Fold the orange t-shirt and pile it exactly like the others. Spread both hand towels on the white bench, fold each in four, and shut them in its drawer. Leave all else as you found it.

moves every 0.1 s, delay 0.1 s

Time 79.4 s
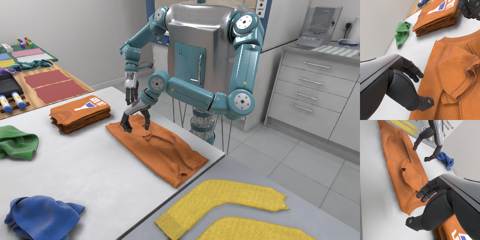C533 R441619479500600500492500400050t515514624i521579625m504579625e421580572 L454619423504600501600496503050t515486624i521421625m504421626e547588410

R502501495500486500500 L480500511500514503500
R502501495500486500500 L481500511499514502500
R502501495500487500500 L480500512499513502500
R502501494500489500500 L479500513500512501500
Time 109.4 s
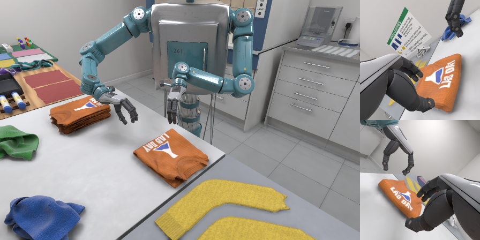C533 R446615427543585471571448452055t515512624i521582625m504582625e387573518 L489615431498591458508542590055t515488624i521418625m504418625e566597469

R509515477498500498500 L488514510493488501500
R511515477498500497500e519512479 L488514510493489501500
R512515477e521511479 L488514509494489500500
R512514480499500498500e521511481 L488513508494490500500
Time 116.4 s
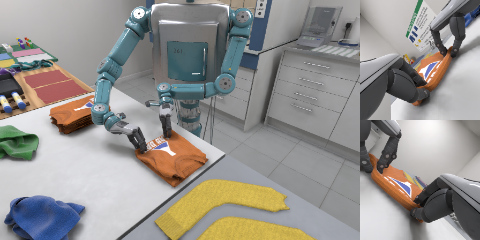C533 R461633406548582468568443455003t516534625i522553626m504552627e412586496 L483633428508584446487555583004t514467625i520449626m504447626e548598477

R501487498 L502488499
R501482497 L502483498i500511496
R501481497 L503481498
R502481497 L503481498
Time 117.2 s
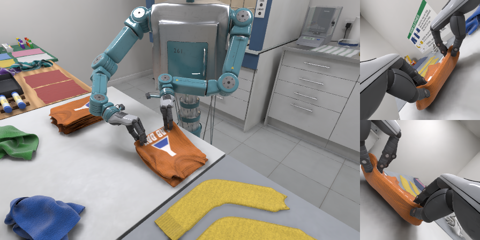C533 R462621404548582468568443454003t516534625i522553626m504551627e407581496 L484621427509584446487554583004t515467625i521449626m504448626e550596472

R504480495500502500500 L505479495501502501500
R505479495501503501500 L506479494501502501500
R505478494501503501500 L506479494501502501500
R506478494501502501500 L507478493501503500500
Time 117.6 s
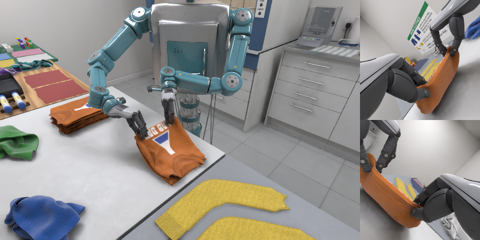C533 R464612402546583468567444452002t516534625i522553626m504551627e404576494 L486612425506585447488553584004t515467625i521449626m504448626e553593468

R507478493501502501500 L507478493501503500500
R506477493501503501500 L508478492501502501500
R505477494501503501500 L508478492501502501500
R504477496501503500500 L509477492501503501500e510490488
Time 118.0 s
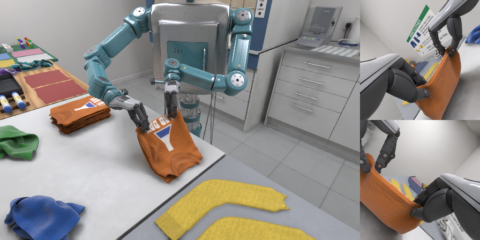C533 R466604400544584468567445449002t516534625i522553626m504551627e402570491 L489604422504585448491552585004t515467625i521449626m504448626e557591465

R504476497501503500500 L509476491501503501500
R503476498501505501500e491475496 L509476491501505501500
R502476499501507502500 L509476491501508501500
R501475500501509501500 L509476491501509501500
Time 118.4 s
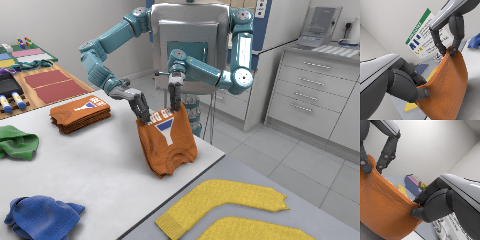C533 R468593398541585467564447444002t516534625i522553626m504551627e400562489 L493593418500586449494550586004t515467625i521449626m504448626e561587460

R502475501502510500500 L509476490501510501500
R502475501502510500500 L508475490502510500500
R502476502502510501500 L508476490502510500500
R502478502502510501500e497481500 L508477491501510501500e519487491
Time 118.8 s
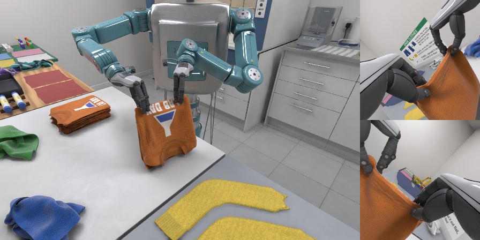C533 R468583398535586463556449435002t516534625i522553626m504551627e395547488 L496583414492587452506549587004t515467625i521449626m504448626e569583456

R502479502502510500500e499493500 L507479492501510501500
R502480501501511500500 L506481493501510501500
R501483501501511500500 L505483493501510501500
R501484502501510500500 L504484493501510501500
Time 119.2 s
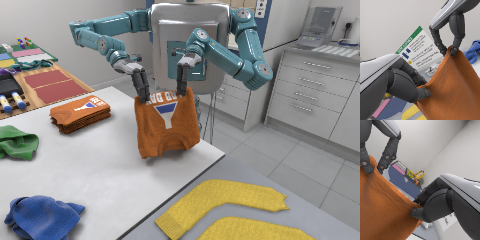C533 R469574399528587460547451426002t515534625i522553626m504551627e395543489 L498574411484588455518547586003t516467625i521449626m504448626e576578453

R501485503501510500500 L504484494501510500500
R501486504501510500500 L503486495501510500500
R500487505501509500500 L503487495501509500500
R500488506501509501500 L503488495501509500500
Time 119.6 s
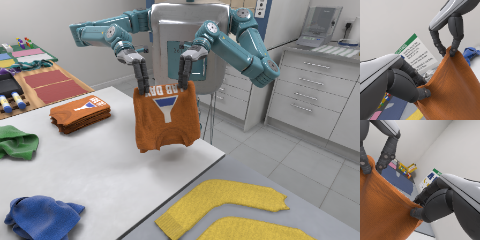C533 R469568400522588458535452420002t515534625i522552626m504551627e395544488 L500567408477589459531546583003t516467625i521449626m504448626e581574451

R500489506501509501500 L502489495501509500500
R500489506501509500500 L502489495501509500500
R499490507501508500500 L501490495501508501500
R499491507501508500500 L501490496501508501500
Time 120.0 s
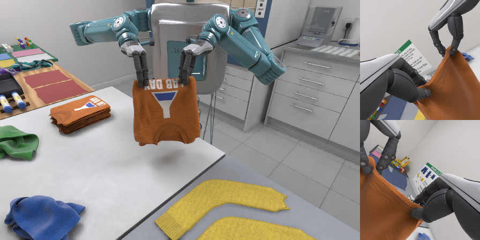C533 R469563402516588456525453415002t515534625i522552626m504551627e396543487 L500563406473589464541545579003t516467625i521449626m504449626e585570450

R499491506501508500500 L501492497500508500500
R500494504 L501495498500505500500
hold
hold
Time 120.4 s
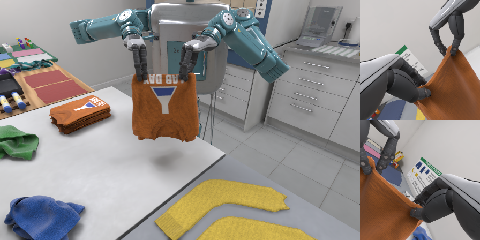C533 R469559405512589456516454412002t515534625i522552626m504551627e397541486 L500560405469589468549544575003t516467625i521449626m504449626e587568450

hold
hold
hold
hold
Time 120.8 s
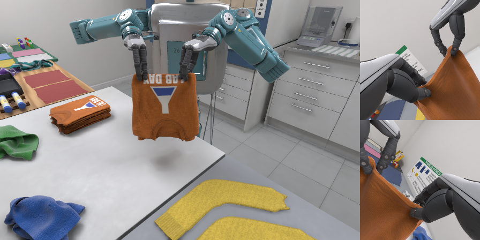C533 R469559405512589456516454412002t515534625i522552626m504551627e397541486 L500559405468589468549544575003t516467625i521449626m504449626e587568450

hold
L500499500
hold
hold
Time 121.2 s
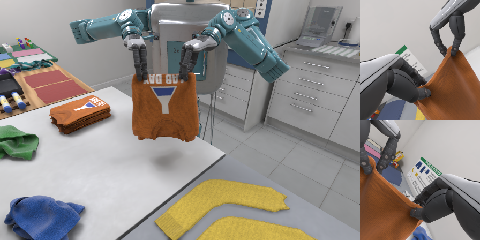C533 R469559405512589456516455412002t515534625i522552626m504551627e397541486 L500559405468589468549544575003t516467625i521449626m504449626e587568450

hold
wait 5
B500500498
B499497491
B496491479
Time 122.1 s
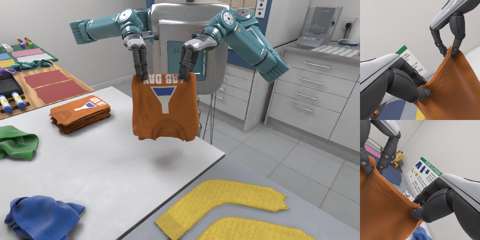C533 R468559405512589456516455412002t515534625i522552626m504551627e397541486 L500559405468589468549544575003t516467625i521449626m504449626e587568450

B493485466
B491480454
B488476444
B486473436
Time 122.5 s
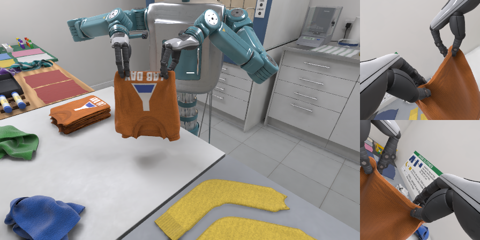C533 R450559414507589455507455411002t515534625i522552626m504551627e387541501 L482559411465589471556544570003t517467625i521449626m504449626e573568447

B485471430
B485470427
B485469426
L501500500 B485470428
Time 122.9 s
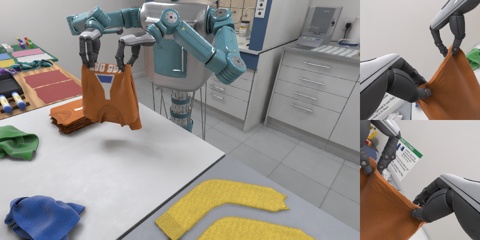C533 R413559439498589454489454412002t515534625i522552626m504551627e370541538 L444559429460589479570544557003t517467625i521449626m504449626e540568445

B486472432
B487475438
B489478447
B491482457
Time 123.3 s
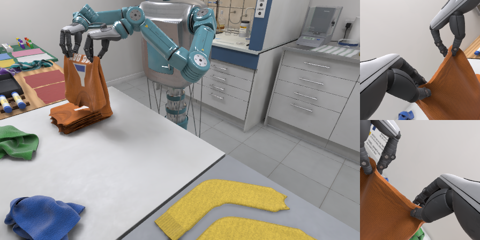C533 R383559471489589456470454416002t515534625i522552626m504551627e362541577 L411559456457589488580544541003t517467625i521449626m504449626e509568451

B494487469
B497492481
hold
hold
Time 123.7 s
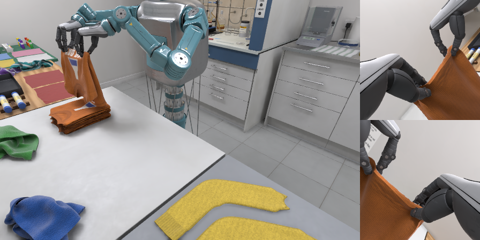C533 R371559489484589457462454420002t515534625i522552626m504551627e361541596 L397559471456589492584544532003t517467625i521449626m504449626e494568456

hold
hold
hold
hold
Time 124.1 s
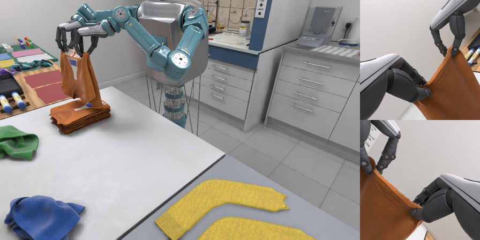C533 R371559489484589457462455420002t515534625i522552626m504551627e361541596 L397559470456589492584544532003t517467625i521449626m504449626e494568456

hold
hold
R500500500
hold
